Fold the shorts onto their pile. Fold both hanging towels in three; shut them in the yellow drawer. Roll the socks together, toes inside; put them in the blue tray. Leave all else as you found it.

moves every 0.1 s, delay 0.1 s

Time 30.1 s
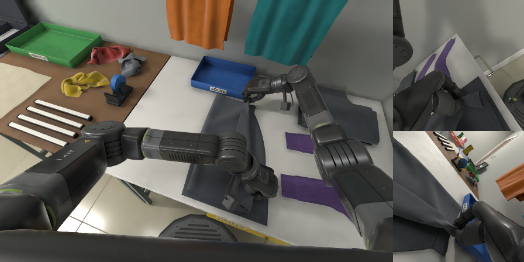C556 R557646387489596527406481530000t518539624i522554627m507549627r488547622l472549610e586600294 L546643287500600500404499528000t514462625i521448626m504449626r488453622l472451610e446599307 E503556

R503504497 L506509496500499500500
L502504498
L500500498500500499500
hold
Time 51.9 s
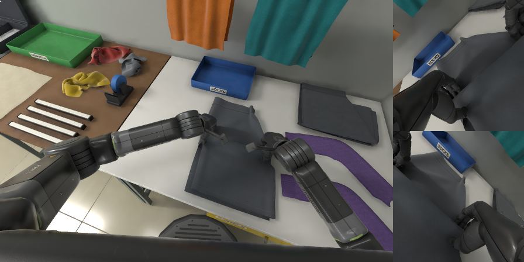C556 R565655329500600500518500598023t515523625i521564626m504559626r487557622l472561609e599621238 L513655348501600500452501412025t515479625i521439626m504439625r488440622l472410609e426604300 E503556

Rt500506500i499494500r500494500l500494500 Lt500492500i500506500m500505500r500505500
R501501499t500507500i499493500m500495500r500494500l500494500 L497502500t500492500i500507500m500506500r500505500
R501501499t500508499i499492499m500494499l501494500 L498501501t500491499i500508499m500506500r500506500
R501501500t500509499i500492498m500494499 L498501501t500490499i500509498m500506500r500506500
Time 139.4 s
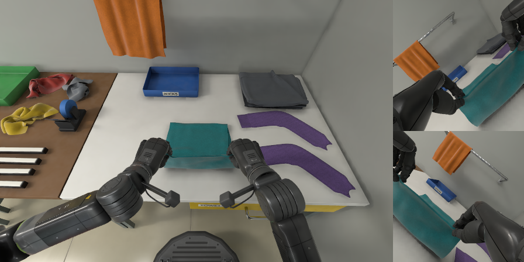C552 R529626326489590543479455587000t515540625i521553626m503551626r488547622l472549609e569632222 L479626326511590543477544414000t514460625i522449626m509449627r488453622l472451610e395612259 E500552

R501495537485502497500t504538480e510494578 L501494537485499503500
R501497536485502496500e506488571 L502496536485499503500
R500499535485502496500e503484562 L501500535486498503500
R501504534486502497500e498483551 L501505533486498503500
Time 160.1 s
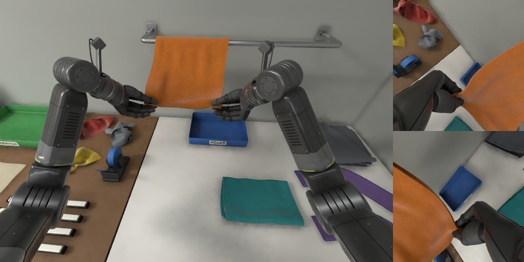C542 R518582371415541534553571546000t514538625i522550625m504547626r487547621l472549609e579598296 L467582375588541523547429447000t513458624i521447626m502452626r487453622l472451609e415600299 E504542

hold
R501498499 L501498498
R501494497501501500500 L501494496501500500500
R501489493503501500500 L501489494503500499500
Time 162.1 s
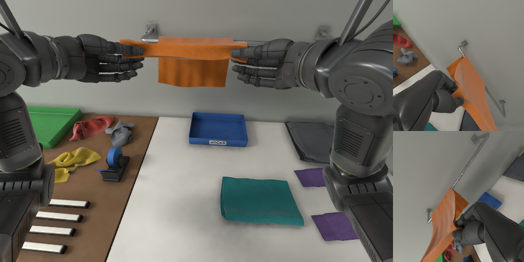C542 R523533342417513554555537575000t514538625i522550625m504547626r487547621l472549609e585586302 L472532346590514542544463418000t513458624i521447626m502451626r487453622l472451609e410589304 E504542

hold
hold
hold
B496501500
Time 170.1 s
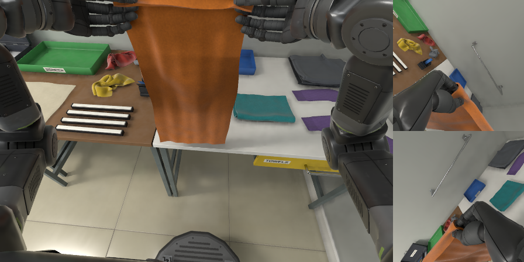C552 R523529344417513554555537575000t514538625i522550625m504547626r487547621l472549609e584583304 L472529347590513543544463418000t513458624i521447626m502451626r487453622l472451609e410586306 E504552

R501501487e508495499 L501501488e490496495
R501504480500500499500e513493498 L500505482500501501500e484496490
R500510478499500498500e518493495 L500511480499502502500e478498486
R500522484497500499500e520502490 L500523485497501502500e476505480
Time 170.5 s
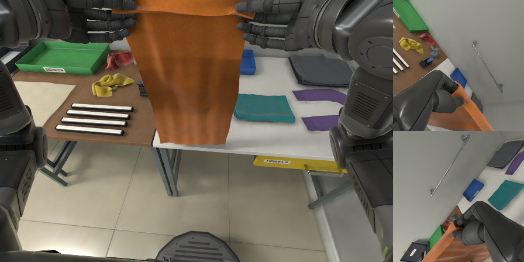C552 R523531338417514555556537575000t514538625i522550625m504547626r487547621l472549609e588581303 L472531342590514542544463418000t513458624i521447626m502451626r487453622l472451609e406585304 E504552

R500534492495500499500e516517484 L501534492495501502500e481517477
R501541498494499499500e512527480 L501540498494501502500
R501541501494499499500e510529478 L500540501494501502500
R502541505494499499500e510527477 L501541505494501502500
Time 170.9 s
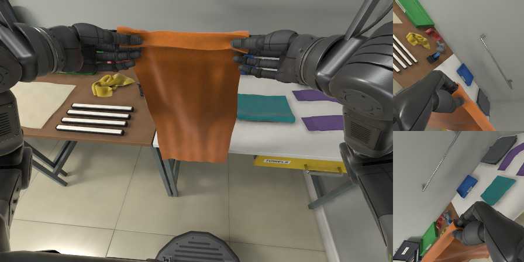C552 R523546336417519553556541572000t514538625i522550625m504547626r487547621l472549609e595587297 L472546340590519539544459420000t513458624i521447626m502451626r487453622l472451609e398590295 E504552

R502539508493499499500 L501539508494501502500
R502539511493499498500 L501539511494501503500
R502537513493499498500 L501537514494501503500
R502536516492499499500 L502536516492501503500
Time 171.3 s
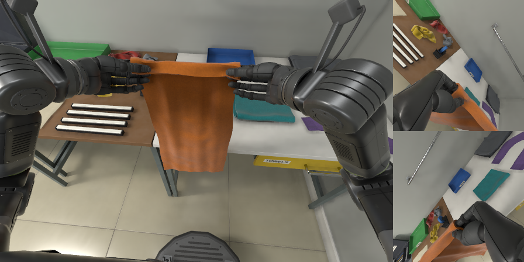C552 R523563340417526549556547569000t514539625i522550625m504547626r487547621l472549609e598597288 L472563344590526536544453423000t513458624i521447626m502451626r487453622l472451609e397600285 E504552

R502534518492498499500 L502534518492501503500
R503531522491498499500e497511492 L502531521491502503500
R503529525491499499500 L502530525491502503500
R502528528490499499500 L502528529491501503500
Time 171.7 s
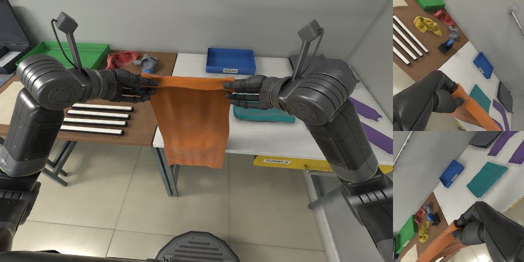C552 R524578348416533543555555563000t514539625i522550625m504547626r487547621l472549609e598603282 L473578352589534530544445429000t513458624i521447626m502451626r487453622l472451609e398603282 E504552

R503528530490498498500 L502527530491501503500
R503528531491498498500 L503527530491502502500t506464481
R503528530491499499500 L503528530491501502500
R503528528491499499500 L503529528491501503500
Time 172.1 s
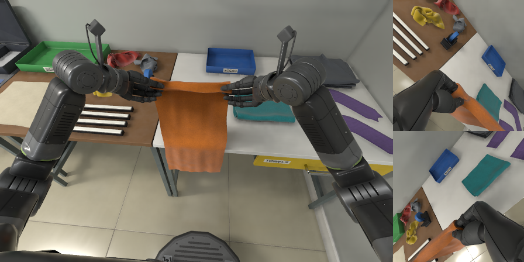C552 R525591361416541536554562557000t514539625i522550625m504547626r487547621l472549609e596604284 L474591365589540522544438435000t513458624i521447626m502451626r487453622l472451609e403603287 E504552

R503529525491500500500 L502529526491500502500
R502526522492500500500 L502526522492500501500
R502522518493500500500 L501522518493499501500
R502515513495500500500 L501516512495499501500
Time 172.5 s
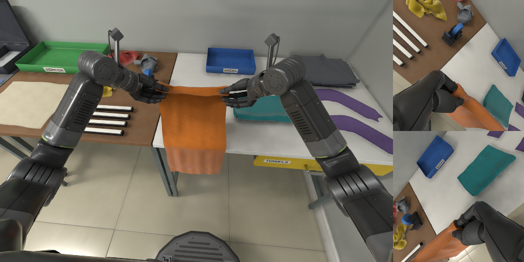C552 R526604372416545529554569548000t514539625i522550625m504547625r487547621l472549609e591603287 L475604376588545516545431444000t513458624i521447626m502451626r487453622l472451609e409603292 E504552

R502509507 L501509507
R501504502499501500500 L500503502499500500500
hold
L500498499
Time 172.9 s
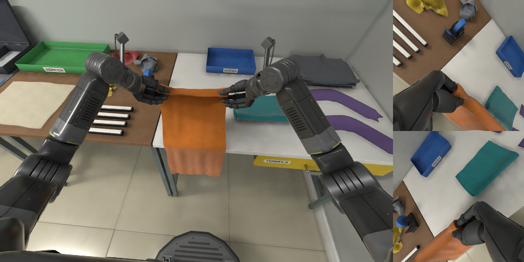C552 R526608375416546528554571545000t514539625i522550625m504547625r487547621l472549609e589603288 L475608379588545514545429446000t513458624i521447626m502451626r487453622l472451609e412603294 E504552

hold
hold
hold
hold
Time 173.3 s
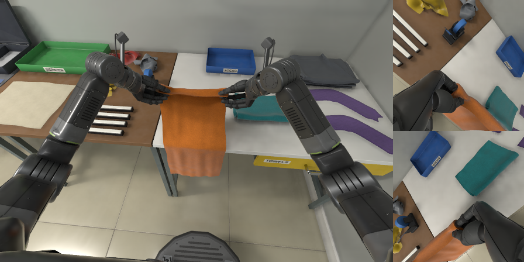C552 R526608375416546528554571545000t514539625i522550625m504547625r487547621l472549609e589603288 L475608379588546514546429447000t513458624i521447626m502451626r487453622l472451609e412603295 E504552

L500499499
hold
hold
hold
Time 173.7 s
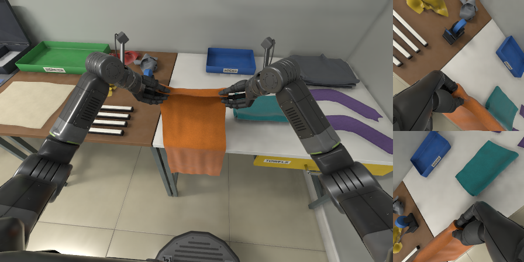C552 R526608375416546528554571545000t514539625i522550625m504547625r487547621l472549609e589603288 L475608379588546514546429446000t513458624i521447626m502451626r487453622l472451609e412603295 E504552

hold
hold
hold
hold
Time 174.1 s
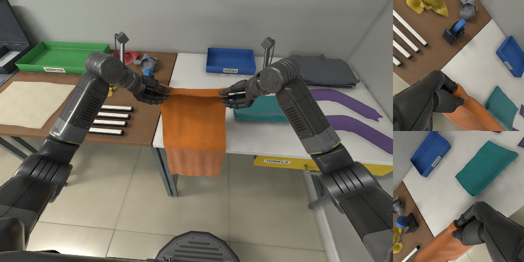C552 R526608375416546528554571545000t514539625i522550625m504547625r487547621l472549609e589603288 L475608379588546514546429447000t513458624i521447626m502451626r487453622l472451609e412603295 E504552

hold
hold
hold
hold
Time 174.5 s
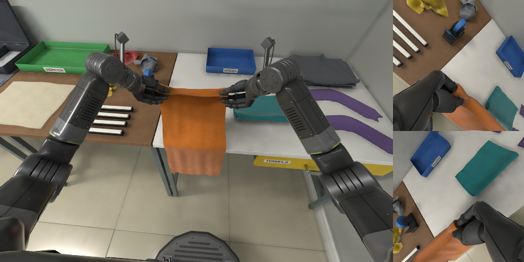C552 R526608375416546528554571545000t514539625i522550625m504547625r487547621l472549609e589603288 L475608379588546514546429447000t513458624i521447626m502451626r487453622l472451609e412603295 E504552

hold
hold
hold
hold
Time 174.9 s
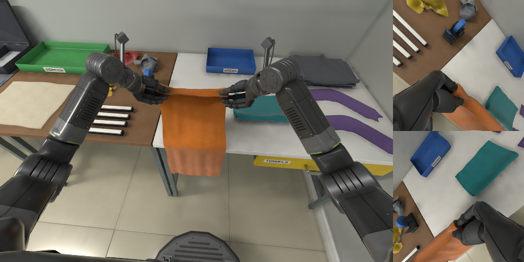C552 R526608375416546528554571545000t514539625i522550625m504547625r487547621l472549609e589603288 L475608379588546514546429447000t513458624i521447626m502451626r487453622l472451609e412603295 E504552

hold
hold
B501500500
B508500500
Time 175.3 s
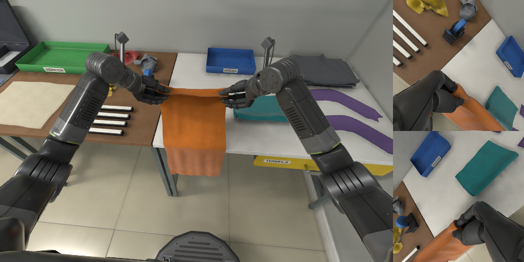C552 R526608375416546528554571545000t514539625i522550625m504547625r487547621l472549609e589603288 L475608379588546514546429447000t513458624i521447626m502451626r487453622l472451609e412603295 E504552

B519500500
B531500500
B540500500
B548500499
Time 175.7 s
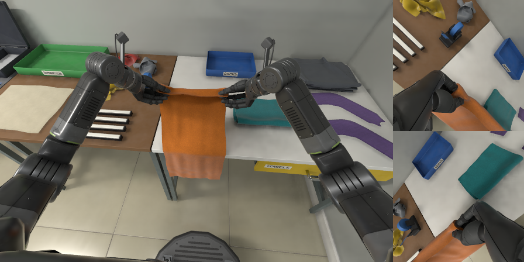C552 R526607376416546529554571546000t514539625i522550625m504547625r487547621l472549609e589603288 L475607380588545515546429446000t513458624i521447626m502451626r487453622l472451609e412603294 E504552

B553500499
L500499500 B555500499
B556500500
B552500500
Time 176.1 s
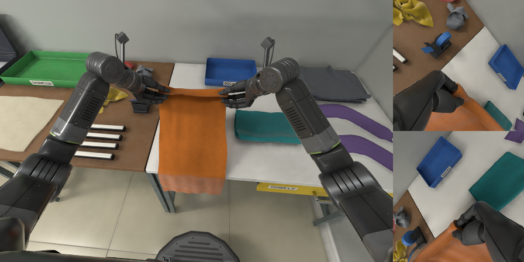C552 R526608375416546528554571545000t514539625i522550625m504547625r487547621l472549609e589603285 L475608379588546514546429447000t513458624i521447626m502451626r487453622l472451609e412603292 E504552

B546500500
B538500499
B527500500
B516500500
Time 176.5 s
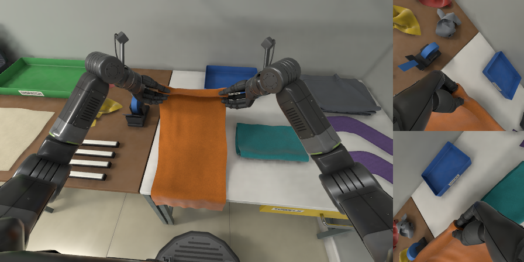C552 R526608374416546528554571545000t514539625i522550625m504547625r487547621l472549609e589603285 L475608378588546514546429447000t513458624i521447626m502451626r487453622l472451609e411602291 E504552

R500497496
hold
hold
hold
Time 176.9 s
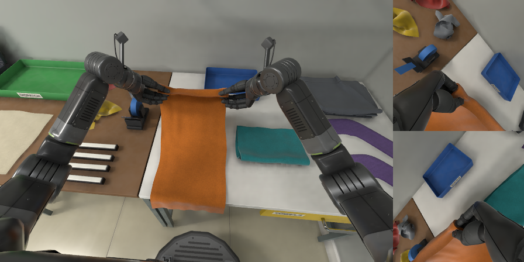C552 R526607374416546528554571546000t514539625i522550625m504547625r487547621l472549609e589603288 L475607378588546514546429446000t513458624i521447626m502451626r487453622l472451609e411603294 E504552

hold
hold
hold
hold
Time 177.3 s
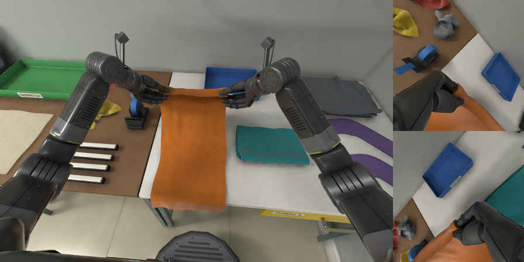C552 R526608375416546528554571545000t514539625i522550625m504547625r487547621l472549609e589603288 L475608379588546514546429447000t513458624i521447626m502451626r487453622l472451609e412603294 E504552

hold
hold
R500501502 L501501502
R501504506499500500500 L501504506499500500500
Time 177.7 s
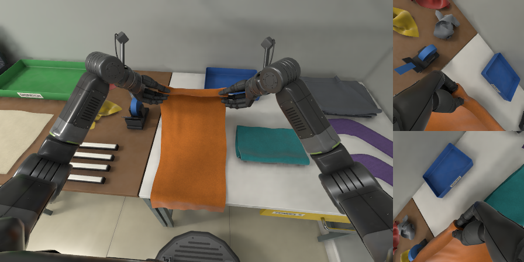C552 R526608375416546528554571545000t514539625i522550625m504547625r487547621l472549609e589603289 L475608379588546514546429447000t513458624i521447626m502451626r487453622l472451609e412603295 E504552

R501507511497500500500 L501507510497500500500
R501510515496500501500 L501510514496500501500
R501513517496500501500 L501512517496500501500
R501513518496500500500 L501513518496499501500
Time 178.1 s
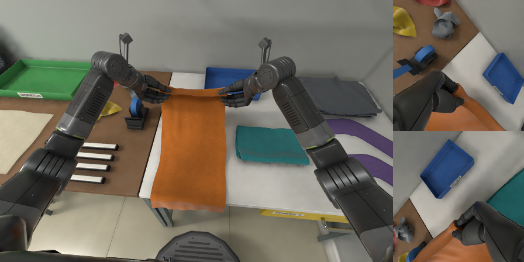C552 R526612380415546526553573542000t514539625i522550625m504547625r487547621l472549609e587601291 L475612384588547512546427450000t513458624i521447626m502451626r487453622l472451609e415601297 E504552

R502513518495500500500 L501513517495499500500
R501512516496500500500 L501511516496499500500
R501508512497500500500 L501508512497500501500
R501504507 L500505507
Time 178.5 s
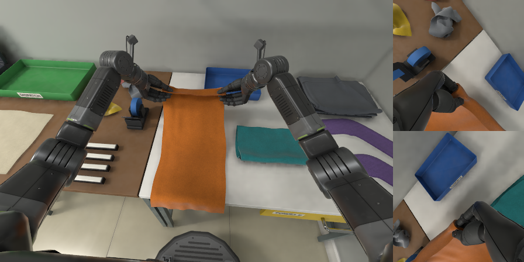C552 R526618388415548523553576538000t514539625i522550625m504547625r487547621l472549609e582598295 L476618392588547510546424455000t513458624i521447626m502451626r487453622l472451609e420598302 E504552

R501501503
hold
hold
L500499499
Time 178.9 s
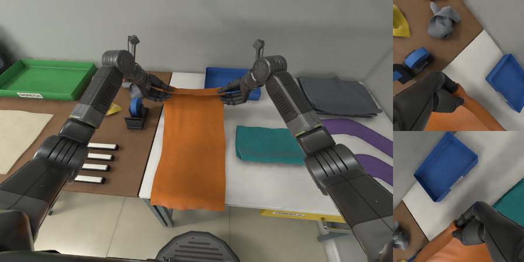C552 R526619389415548522553576537000t514539625i522550625m504547625r487547621l472549609e580597297 L476619393587548509547424455000t513458624i521447626m502451626r487453622l472451609e422597304 E504552

hold
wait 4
R500499496499500500500 L500499496499500500500
R500499492498500501500 L500499492498500500500
R500500485497500501500 L499500486497500500500
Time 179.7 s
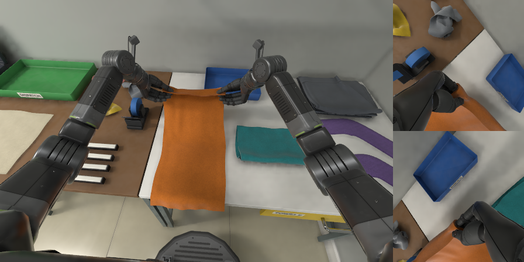C552 R526619388415548522553577536000t514539625i522550625m504547625r487547621l472549609e580597297 L476619392587548509547423456000t513457624i521447626m502451626r487453622l472451609e422597304 E504552

R500501479496500500500 L499500480497500500500
R500503475495500500500 L499502475495500500500
R499504473495500500500 L499504473495500500500
R498506473495499501500 L499506473494500501500
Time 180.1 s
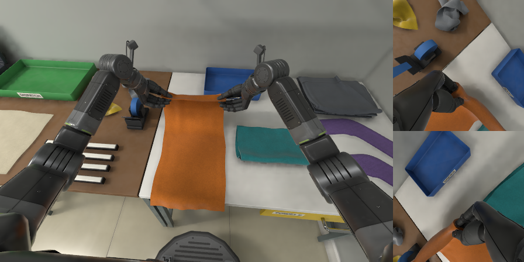C552 R526620380415549519553579531000t514539625i522550625m504547625r487547621l472549609e583600293 L475620384587549506547421461000t514458624i521447626m502451626r487453622l472451609e419600300 E504552

R499507473494499501500e509508489 L499507473494500501500
R499509474494500501500e509507489 L499509474495500500500
R499512475495500500500 L498512475495501500500
R499515476495500500500 L498514476495501500500
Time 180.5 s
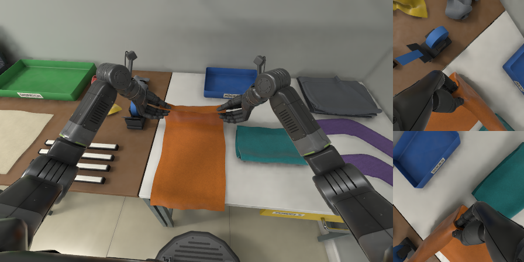C552 R525624369415550515552582525000t514539625i522550625m504547625r487547621l472549609e586605288 L474624372587550503548419467000t514457624i521447626m502452626r487453622l472451609e415605295 E504552

R498516477495499501500 L498516476495500500500
R498517477495499501500 L499517477494500500500
R499517477495500500500 L499517478495501501500
R499518478495500500500 L499518478496501501500
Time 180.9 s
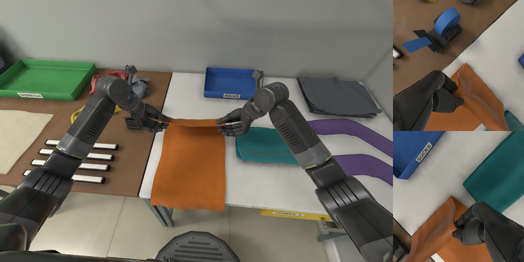C552 R524631359414550511551584519000t514539625i522550625m504547625r487547621l472549609e588609283 L474631363587550498548416474000t514457624i521447626m502452626r487453622l472451609e412608289 E504552

R499518479496500500500 L499518478496500500500e491506485
R499518479496500500500 L498518479496500500500
R499518479497500500500 L499518479497500500500
R499517482497500501500 L499517481497500500500
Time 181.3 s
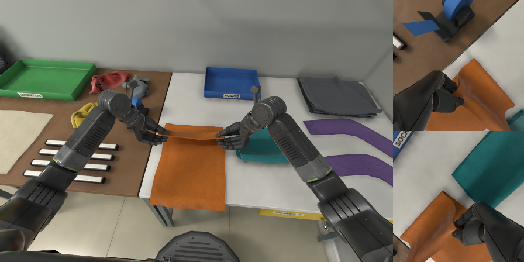C552 R524640350414551508551585514000t514539625i522550625m504547625r487547621l472549609e590613276 L473640354586550495548415478000t514457624i521447626m502452626r487453622l472451609e409611282 E504552

R500515484497499501500 L499515484497500501500
R500511489 L499510490
R500507493499500500500 L500507494499500500500
R500502497 L500503497
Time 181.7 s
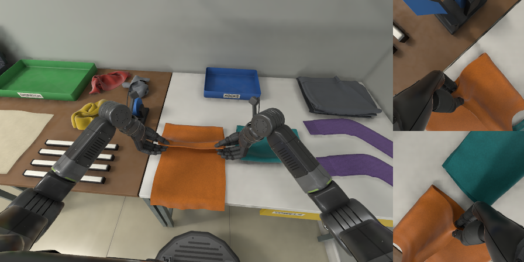C552 R523646344414550506551585512000t514539625i522550625m504547625r487547621l472549609e590616271 L472646348586551494549415481000t514457624i521447626m502452626r487453622l472451609e407614277 E504552

hold
hold
Rt505535482i497482491m501492495r500501501l500501500 Lt506467483i498522491m503510495r500499500l500499501
Rt503519491i498494497m500502498r499509501l499506501 Lt504483492i499509496m502501498r500495500l498492501
Rt501497498i499512501m499513501r499514501l498515501 Lt502507499i500491500m501487500r498483501l499483501
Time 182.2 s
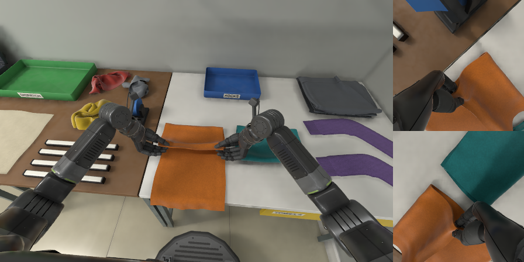C552 R523646344414550506551585511000t515539625i522550626m506548625r487548622l472549609e590617271 L472646348586550494549415481000t514458625i521447626m502452626r487453622l472450609e407614277 E504552

Rt500485500i499518501m499524502r500517500l500521500 Lt501518500i500484499m501481500r499480500l500482500
Rt501482501i500517499m499519500r501511499 Lt502520500i499483498m502485499r501486500
Rt500486501m500511499r501510499l501508499 Li500489499m501489500r501491499l501492499
Rt500495500i500504499m500502499l501503499 Lt500505500i500497500m501495500l501495499
